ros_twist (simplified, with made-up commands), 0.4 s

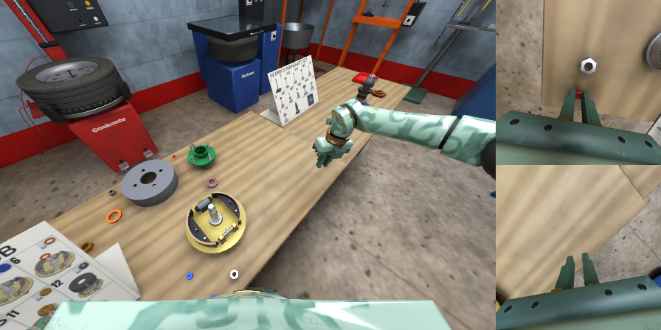R 535 -282 107, 0 0 -100, 16 -99 0, 16. L 217 757 16, -1 1 -100, -75 -66 0, 13. Base. Head 0 50. Camera 131 0 583, 64 0 -77, 0 -100 0

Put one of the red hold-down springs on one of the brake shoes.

right_twist: {linear: {x: 0.000, y: 0.000, z: 0.000}, angular: {x: 0.00, y: 0.00, z: 0.00}}
right_gripper: {position: 0.016}
left_twist: {linear: {x: 0.005, y: -0.034, z: 0.069}, angular: {x: 0.00, y: 0.00, z: 0.00}}
left_gripper: {position: 0.000}
cmd_vel: {linear: {x: 0.000, y: 0.000}, angular: {z: 0.000}}
head: {pan: 0.00, tilt: 0.00}
